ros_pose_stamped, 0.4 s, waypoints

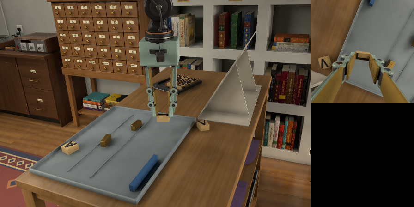R 394 -731 101, -2 0 -100, -28 96 0, 41. Camera -442 -1117 533, 82 40 -41, 42 -91 -6
pose: {position: {x: 0.3935, y: -0.7314, z: 0.1010}, orientation: {x: 0.142, y: -0.990, z: 0.000, w: 0.008}}
gripper: {position: 0.0410}

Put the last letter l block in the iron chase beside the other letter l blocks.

pose: {position: {x: 0.5124, y: -0.6880, z: 0.1023}, orientation: {x: 0.429, y: -0.903, z: -0.002, w: -0.001}}
gripper: {position: 0.0371}
